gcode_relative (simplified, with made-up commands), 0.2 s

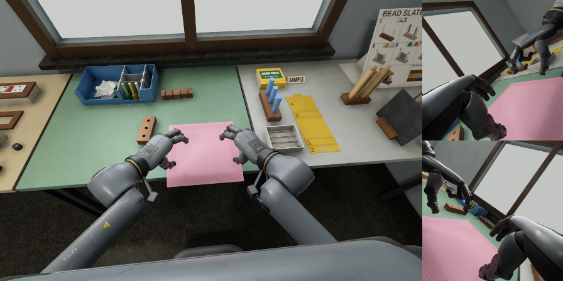R 440 -99 846, 43 29 -85, 78 35 51, 65, tips 16 6 124, 27 87 125, 6 87 124, -13 41 66. L 440 69 847, 38 -35 -85, -72 46 -52, 65, tips 17 -6 124, 27 -87 124, 6 -87 125, -13 -40 67. Base. Camera 122 -6 1363, 56 -5 -83, -9 -100 0

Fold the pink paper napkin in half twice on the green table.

T1 G91 G1 X-35.0 Y-11.3 Z3.5 A8.5 B-6.6 C3.0 S64.3
T2 G91 G1 X-35.0 Y13.6 Z2.6 A-9.5 B-5.4 C-0.7 S64.1
